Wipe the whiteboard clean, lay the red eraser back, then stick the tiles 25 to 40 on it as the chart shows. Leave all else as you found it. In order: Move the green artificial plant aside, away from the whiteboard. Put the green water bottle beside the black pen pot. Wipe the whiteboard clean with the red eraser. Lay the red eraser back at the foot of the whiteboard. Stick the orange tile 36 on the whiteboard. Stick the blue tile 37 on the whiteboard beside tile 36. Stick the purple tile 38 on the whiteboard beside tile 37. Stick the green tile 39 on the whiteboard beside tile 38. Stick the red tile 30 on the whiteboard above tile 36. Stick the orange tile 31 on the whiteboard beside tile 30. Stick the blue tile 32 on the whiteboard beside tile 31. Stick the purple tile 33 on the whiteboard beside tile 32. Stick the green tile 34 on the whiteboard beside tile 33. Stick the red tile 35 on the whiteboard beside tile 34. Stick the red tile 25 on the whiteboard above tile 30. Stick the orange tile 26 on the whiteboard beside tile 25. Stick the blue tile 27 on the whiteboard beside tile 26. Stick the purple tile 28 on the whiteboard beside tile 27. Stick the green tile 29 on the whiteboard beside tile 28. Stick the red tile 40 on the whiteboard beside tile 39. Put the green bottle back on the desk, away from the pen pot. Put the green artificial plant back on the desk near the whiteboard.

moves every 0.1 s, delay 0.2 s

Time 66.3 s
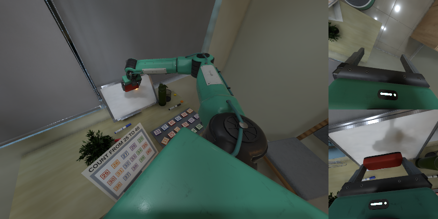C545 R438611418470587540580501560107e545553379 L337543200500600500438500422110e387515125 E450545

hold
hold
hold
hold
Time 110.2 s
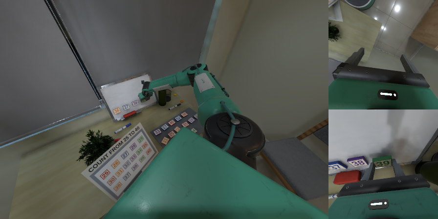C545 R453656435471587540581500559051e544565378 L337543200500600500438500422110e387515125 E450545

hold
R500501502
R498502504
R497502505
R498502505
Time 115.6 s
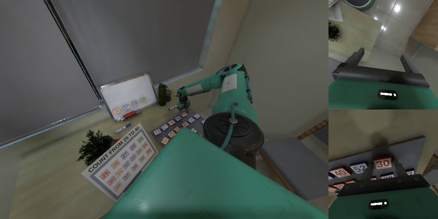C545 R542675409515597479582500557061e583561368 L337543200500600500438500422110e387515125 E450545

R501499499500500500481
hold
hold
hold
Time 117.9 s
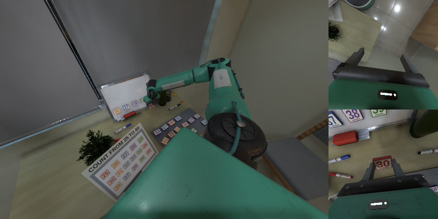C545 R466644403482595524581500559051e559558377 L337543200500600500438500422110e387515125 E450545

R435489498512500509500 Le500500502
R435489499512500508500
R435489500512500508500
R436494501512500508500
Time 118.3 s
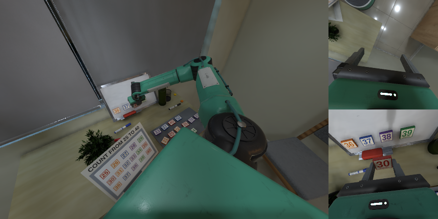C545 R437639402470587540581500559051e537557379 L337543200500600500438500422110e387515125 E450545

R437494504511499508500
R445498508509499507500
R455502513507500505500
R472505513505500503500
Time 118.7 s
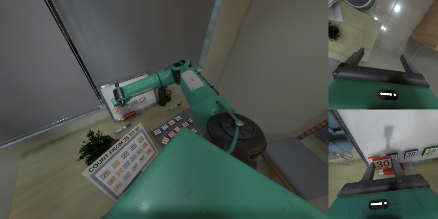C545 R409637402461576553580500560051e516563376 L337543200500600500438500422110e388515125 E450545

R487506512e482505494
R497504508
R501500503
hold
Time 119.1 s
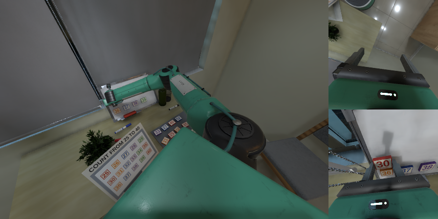C545 R398640407458571557580500559051e507566373 L337544199500600500438500422110e388515125 E450545

hold
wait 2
R502499500
R503499501
hold
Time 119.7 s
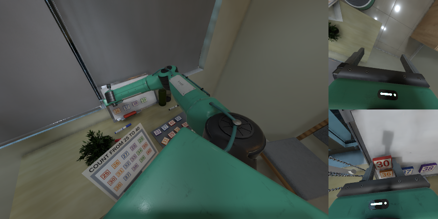C545 R398640407458571557580500560051e507566373 L337544199500600500438500422110e388515125 E450545

hold
hold
R500501501
R498503503
R497504504
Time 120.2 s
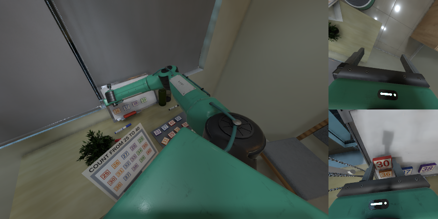C545 R398640408458571557580500559051e507567373 L337544199500600500438500422110e388515125 E450545

R498503504
R499502503
R500500502500500500510
R501499500500500500509
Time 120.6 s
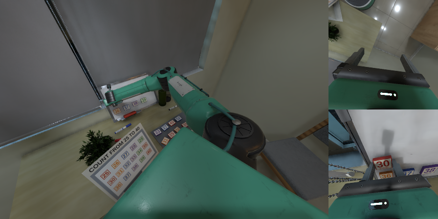C545 R397642410458571557580500559051e506568372 L337544199500600500438500422110e388515125 E450545

R501499500
hold
hold
hold
hold
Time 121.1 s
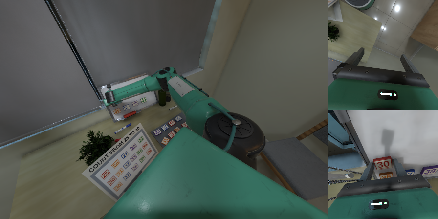C545 R396643410458571557580500559060e505568372 L337544199500600500438500422110e388515125 E450545

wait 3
R503498498
R505496496
R507493493
R512492489
R526494486498500497500
R540497484495499494500e530488509
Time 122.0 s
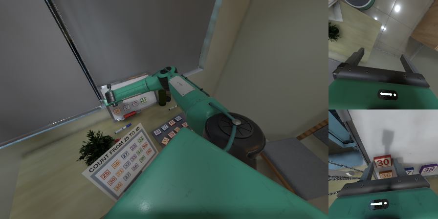C545 R398641407458571557580500559060e509567374 L337544199500600500438500422110e388515125 E450545

R554504484493497491500e536488509
R563510485492496487500e540491507
R566512484492496486500e540491505
R566514481492496485500e537493503
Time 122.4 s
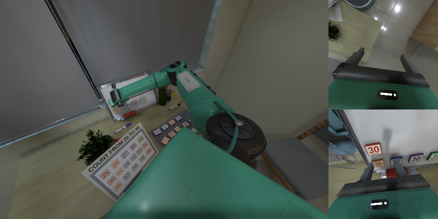C545 R417641401465579551578495562060e525561378 L337543199500600500438500422110e388515125 E450545

R564513478492495484500e535494501
R563513474492494484500e535493500
R563513470491494485500e531496498
R561511467490495485500e530499497
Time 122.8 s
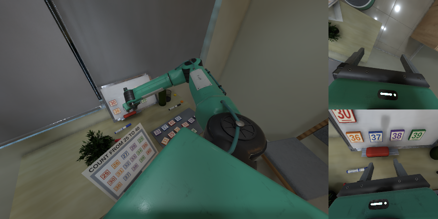C545 R444647393480590540572486568060e542559379 L337544200500600500438500422110e387516125 E450545

R559510464490494485500e527496497
R557511460489494485500
R553509456487494486500
R552510453485494487500
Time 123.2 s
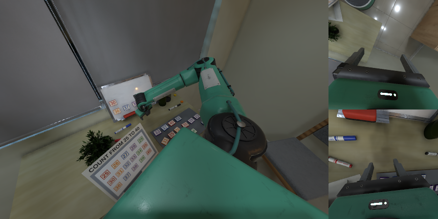C545 R470651379498596526561481577060e555556378 L337543200500600500438500422110e387515126 E450545

R550512451484494488500e518503495
R545514450483494489500e513501497
R538518453483495492500
R529520461485496494500
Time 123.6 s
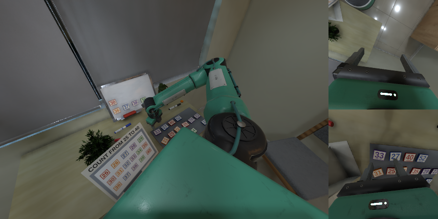C545 R492656359514599506551487585060e564558376 L337543200500600500438500422110e387515125 E450545

R518518475490498496500
R508515488494499498500
R503509496
hold
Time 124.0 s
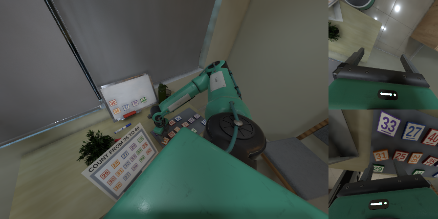C545 R502664345522597489546499589060e565562375 L337543200500600500438500422110e387515126 E450545

R501499499
R501499499
hold
hold
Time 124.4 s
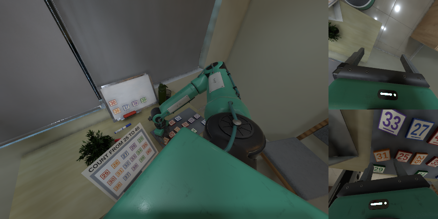C545 R503666345523597488546500589060e564562375 L337543200500600500438500422110e387515125 E450545

hold
R500500499
hold
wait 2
R500502500
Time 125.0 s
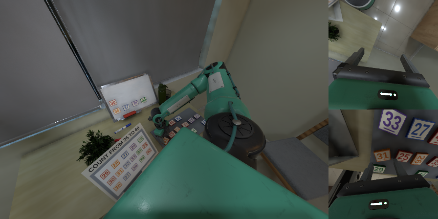C545 R503666345523597488546500589060e564562375 L337543200500600500438500422110e387515126 E450545

R500507500
R500512500
R500515500501500500500
R501515500
R501512500
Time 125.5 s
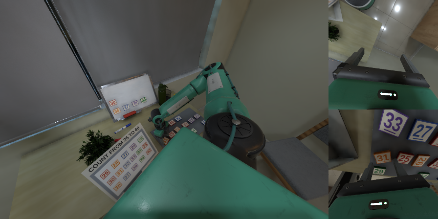C545 R502670345523597488546500589060e561564376 L337543200500600500438500422110e387515126 E450545

R501507500
R500503499
hold
hold
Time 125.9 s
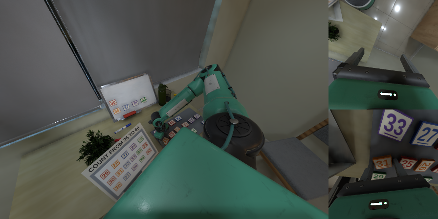C545 R502674345523597489546500589060e560566376 L337543200500600500438500422110e387515125 E450545

R501499500500500500482
hold
hold
hold
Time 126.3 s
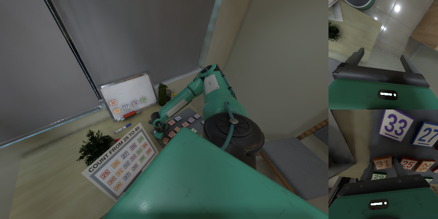C545 R502675345523597489546500589051e560566376 L337543200500600500438500422110e387515125 E450545

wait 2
R501494499e499495501
R499486500500499501500
R493476508502501503500
R485471518505503505500
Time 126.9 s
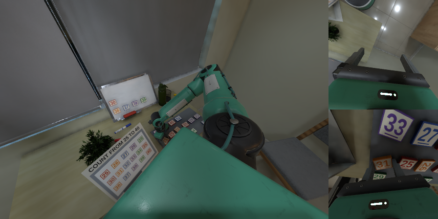C545 R502673345523597489545500589051e561564376 L337543200500600500438500422110e387515125 E450545

R474474532510505508500
R464481544514507512500e497492501
R457486549516508514500e491493503
R455488549517509514500
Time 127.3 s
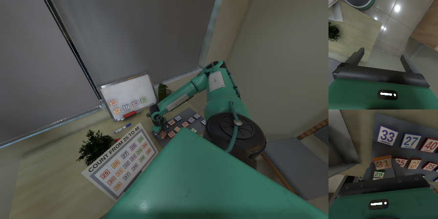C545 R493662356513599498551495586051e563560376 L337543200500600500438500422110e387515126 E450545

R454486547517509514500
R453485545516508514500
R451483542516507514500e475501505
R450482540515507514500e472500505
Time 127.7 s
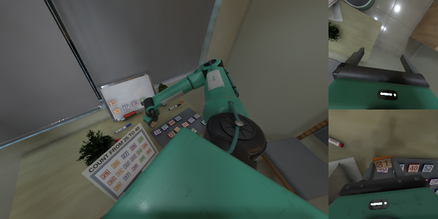C545 R473657376493597521563488577051e557560377 L337544200500600500438500422110e387515125 E450545

R449480538514507515500e472502504
R449480536512506515500e470504503
R448480534511505514500e467502503
R446480532509504513500
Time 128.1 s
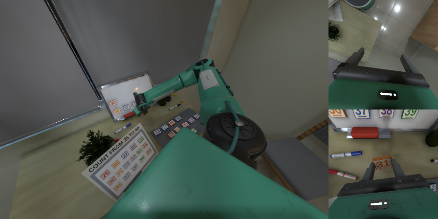C545 R451649393477588542574488567051e545560379 L337543200500600500438500422110e387515125 E450545

R445482531508504513500
R445484530506503513500
R452491527504502510500e462508496
R461496523503501507500e466507495
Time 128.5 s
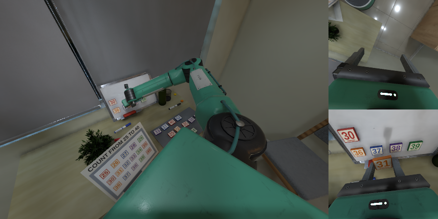C545 R427639407464576554580495560051e530561378 L337542200500600500438500422110e388514126 E450545

R475502517502500504500e474506496
R488506511501500502500
R496503506
hold
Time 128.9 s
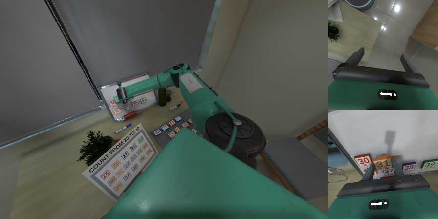C545 R412640416458571556581500559051e520565377 L337544199500600500438500422110e388515125 E450545

hold
hold
R499500502
R498501504
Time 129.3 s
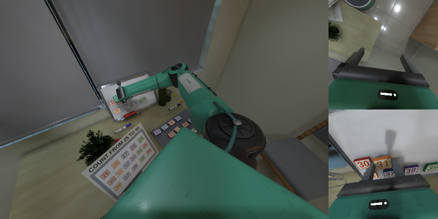C545 R411640417458571557581501559051e519565377 L337543199500600500438500422110e388515125 E450545

R497502505
R498502505
R499501503
R500500501500500500510
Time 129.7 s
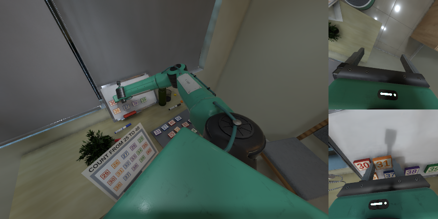C545 R410642419458571557581500559051e518566376 L337543199500600500438500422110e388515125 E450545

R501499500500500500506
hold
hold
hold
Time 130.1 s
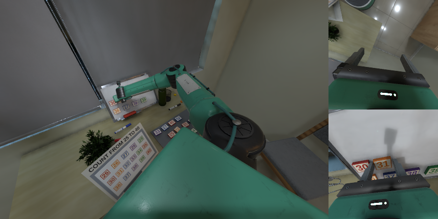C545 R409642419458571557581500559057e517566376 L337543199500600500438500422110e388515125 E450545

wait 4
R502498500
hold
hold
hold
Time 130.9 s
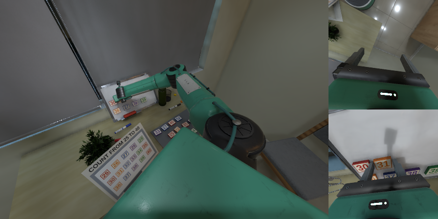C545 R410642419458571557581500559057e517566376 L337543199500600500438500422110e388515125 E450545

R503498498
R505496496
R507493492
R512492488500500500505
R526491483498500499500
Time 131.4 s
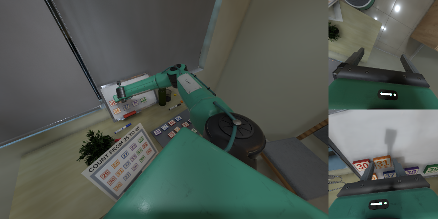C545 R411640418458571557581500559057e520565377 L337543199500600500438500422110e388515125 E450545

R542492480496500497500e535487505
R557497481493500495500
R565501483491500494500
R569504485490500493500e555492497
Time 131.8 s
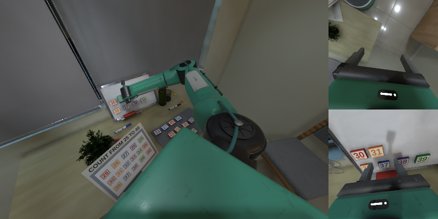C545 R428637410461576553581500559062e535560379 L337543199500600500438500422110e388515125 E450545

R569506487490500493500e552491494
R569507488490500493500e551492491
R570508488489500492500
R570508488489500492500
